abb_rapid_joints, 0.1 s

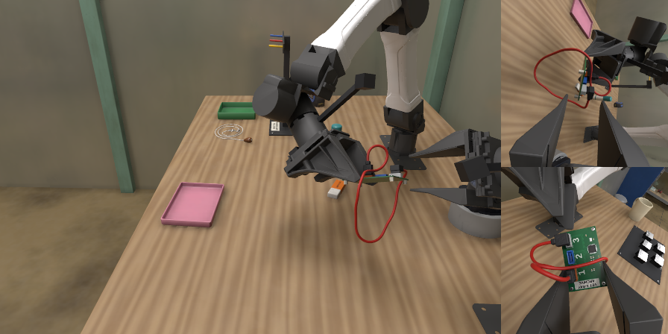R joints 43 20 103 29 33 92, 249 103 157, -38 79 -48, 66 59 46, 49. L joints 102 -62 149 48 137 -80, 182 136 183, 61 -63 -49, -1 -62 78, 45. Camera 379 618 455, 7 -87 -48, -100 -7 -2
T_ROB_R: MoveAbsJ [42.9,20.1,102.8,28.5,33.1,91.8], vmax, fine, tool0;
T_ROB_R: g_MoveTo 49.0;
T_ROB_L: MoveAbsJ [102.3,-62.1,149.0,48.5,136.8,-79.7], vmax, fine, tool0;
T_ROB_L: g_MoveTo 45.2;

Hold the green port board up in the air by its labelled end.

T_ROB_R: g_MoveTo 39.0;
T_ROB_L: MoveAbsJ [102.2,-62.3,149.0,48.6,136.8,-79.8], vmax, fine, tool0;
